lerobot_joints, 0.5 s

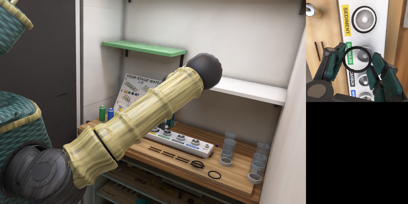R joints 128 31 40 88 -54 -68 -30, 835 -231 937, 0 -1 -100, 91 -41 0, 55. Torso joints 523. Base. Camera -314 -626 1479, 87 36 -33, 41 -91 9
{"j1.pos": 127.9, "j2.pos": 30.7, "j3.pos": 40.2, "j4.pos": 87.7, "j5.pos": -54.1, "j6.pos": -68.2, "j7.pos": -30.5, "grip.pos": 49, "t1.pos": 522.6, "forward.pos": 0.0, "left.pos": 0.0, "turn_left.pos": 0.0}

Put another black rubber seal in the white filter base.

{"j1.pos": 125.6, "j2.pos": 30.0, "j3.pos": 39.9, "j4.pos": 84.5, "j5.pos": -54.1, "j6.pos": -67.2, "j7.pos": -32.4, "grip.pos": 37, "t1.pos": 522.7, "forward.pos": 0.0, "left.pos": 0.0, "turn_left.pos": 0.0}
